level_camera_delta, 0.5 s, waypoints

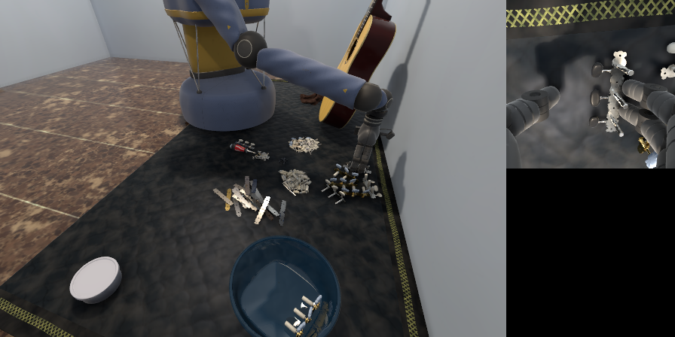R 434 560 757, 0 100 0, -44 0 -90, 72, tips 0 -48 176, 15 46 178, -15 47 178. Camera 588, -1 62 79, 100 1 0

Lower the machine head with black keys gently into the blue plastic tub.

R497500495501500500490t500507492i500492488m500492489
